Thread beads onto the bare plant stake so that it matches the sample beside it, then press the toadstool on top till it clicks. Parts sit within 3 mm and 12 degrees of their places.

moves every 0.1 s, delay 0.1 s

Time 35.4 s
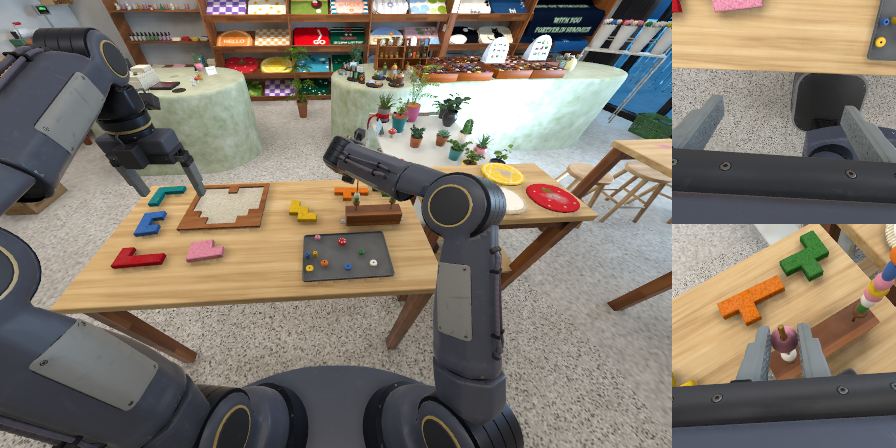C547 R522613414529571565591500458024e549557313 L415576345500600500600500501110e424537270

R501528499
R501520499499500500515
R501510499500500500512
hold
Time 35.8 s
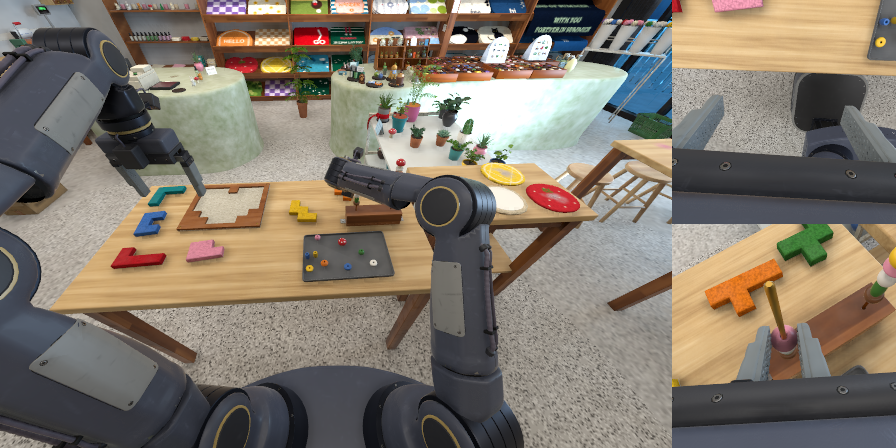C547 R522626414530571564591500458027e548559316 L415576345500600500600500501110e424537270

hold
hold
hold
R495499486e503496497
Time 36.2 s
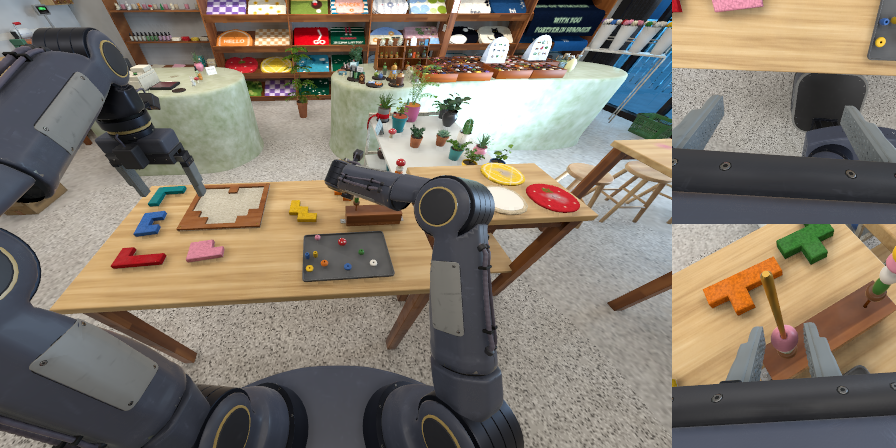C547 R522627414529570565591500458036e548560316 L415575345500600500600500501110e424537270

R488500472
R481503462500504500500
R477508458499509500500
R473512459499513500500
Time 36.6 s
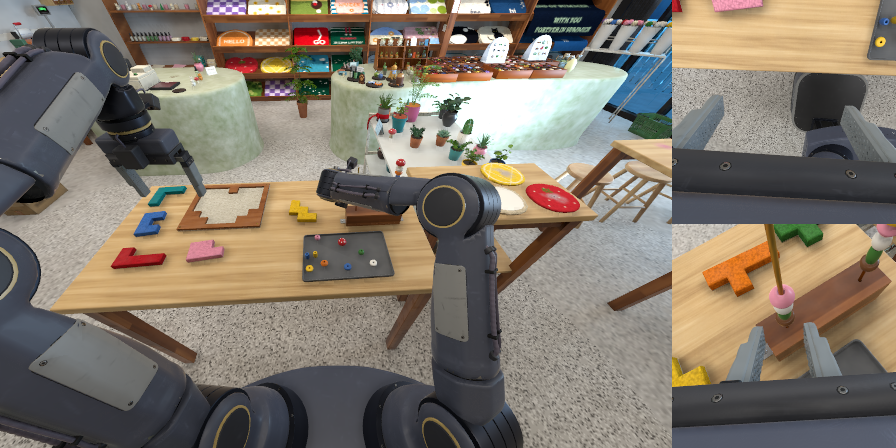C546 R515628402532570563589500455036e547556313 L415576345500600500600500501110e424537270

R473515461500516500500
R472517460500517500500
R473516461500517500500
R472516461500517500500
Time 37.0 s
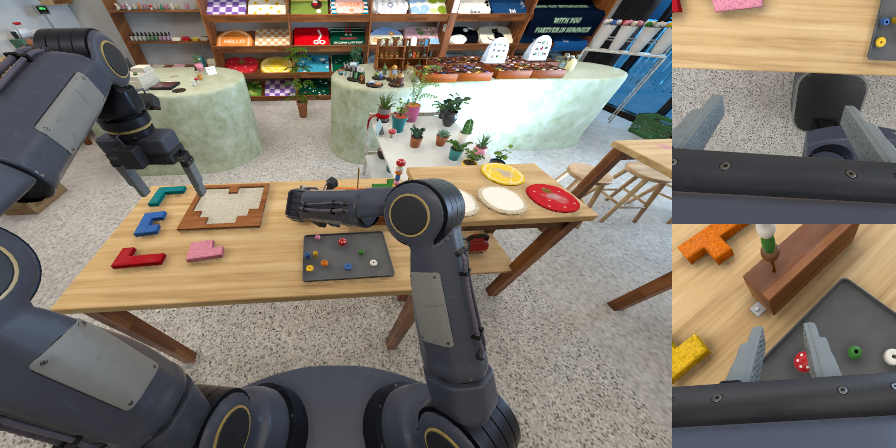C547 R504635386545571554577501436036e534557311 L415576345500600500600500501110e425537270

R472516461500517500500
R472517461499516500500
R472518461499515500500
R474521463500515500500
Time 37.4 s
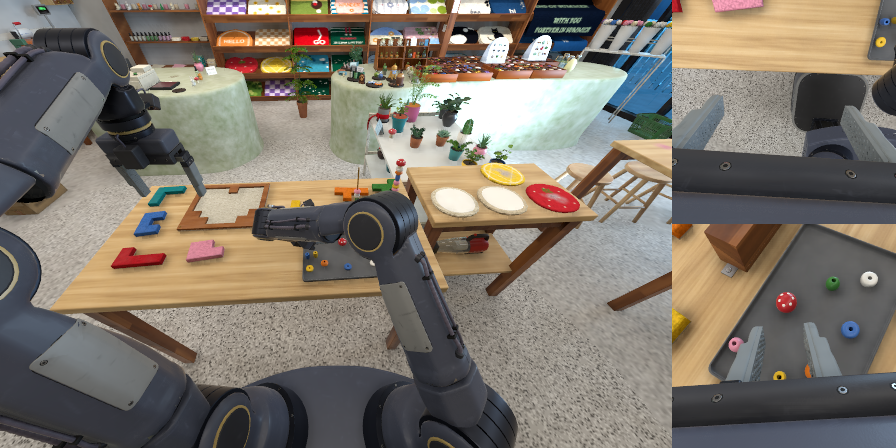C546 R491642369557571542559500419036e519563310 L415576345500600500600500501110e425537270

R476523466500515500500
R481525474500511500500
R489522484
R496513491
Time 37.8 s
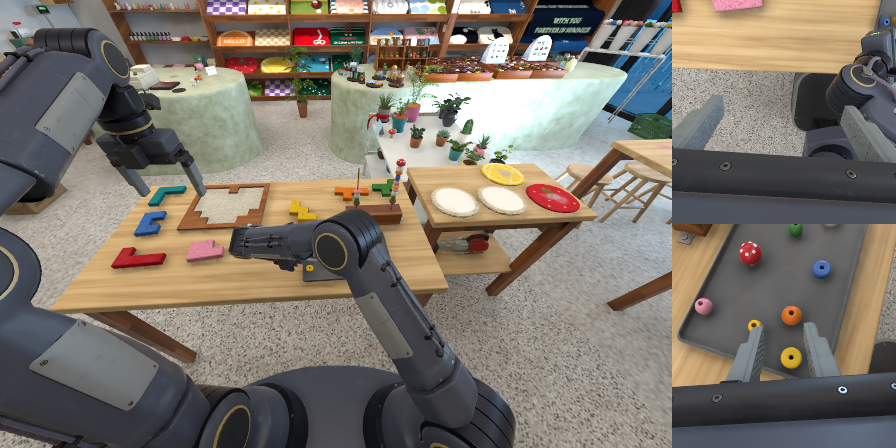C546 R482652357564570531543500410036e507571309 L415576345500600500600500501110e425537270

hold
hold
hold
R501510500
R501519500500501500500
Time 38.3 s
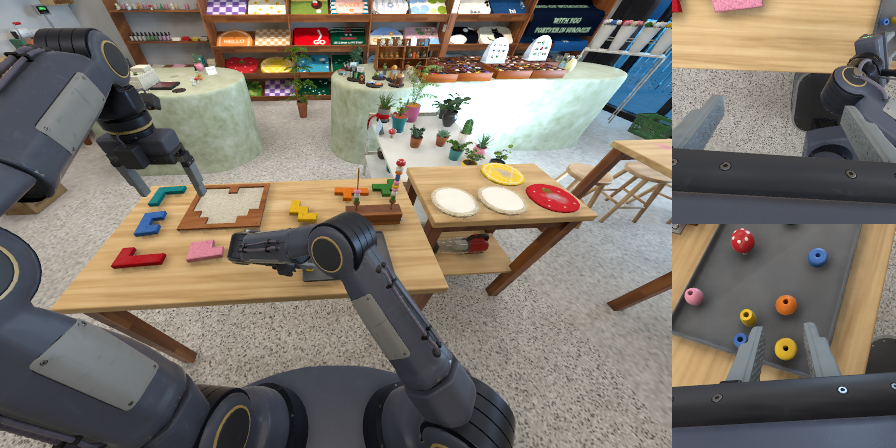C546 R481654356564571531543500410036e505573309 L415576345500600500600500501110e425537270

R501522500e496516507
R501519499
R501512499
hold
